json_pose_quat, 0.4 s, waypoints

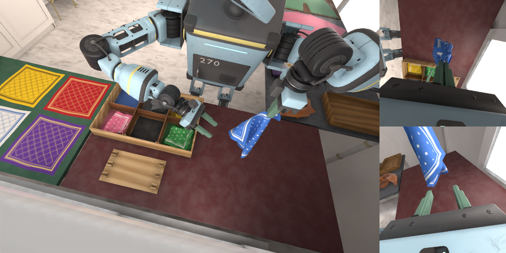R 427 20 209, 20 89 -42, 98 -21 0, 50. L 427 174 387, 1 -1 -100, 100 0 1, 2. Base. Camera 788 -37 793, -51 -4 -86, -22 97 9
{"right": {"position": [0.427, 0.020, 0.209], "rotation": [0.338, -0.656, -0.528, -0.421], "gripper": 0.050}, "left": {"position": [0.427, 0.174, 0.387], "rotation": [0.006, 0.709, 0.705, 0.000], "gripper": 0.002}, "base": [0.000, 0.000, 0.000]}

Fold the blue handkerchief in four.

{"left": {"position": [0.429, 0.172, 0.387], "rotation": [0.006, 0.744, 0.668, 0.000], "gripper": 0.001}}
